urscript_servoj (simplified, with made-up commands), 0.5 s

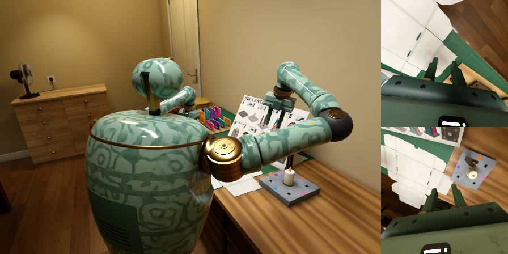R joints 121 57 -87 97 154 -124 90, 497 -287 275, 3 19 -98, -5 -98 -19, 34. L joints 86 20 -57 65 116 -138 -105, 625 185 118, 0 1 -100, 23 97 1, 32. Torso joints 258. Base. Camera -456 -455 660, 79 47 -39, 49 -87 -6
right: servoj([2.1132, 0.9983, -1.5170, 1.6933, 2.6815, -2.1558, 1.5725])
right: rq_move(175)
left: servoj([1.4994, 0.3538, -0.9941, 1.1285, 2.0241, -2.4000, -1.8301])
left: rq_move(181)
set_torso([0.258])
set_base([0.000, 0.000, 0.0000])

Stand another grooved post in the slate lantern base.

right: servoj([1.9339, 0.9385, -1.1912, 1.8786, 2.7026, -1.9352, 0.9630])
left: servoj([1.4994, 0.3544, -0.9943, 1.1297, 2.0245, -2.4001, -1.8294])
set_base([0.000, 0.000, -0.0001])
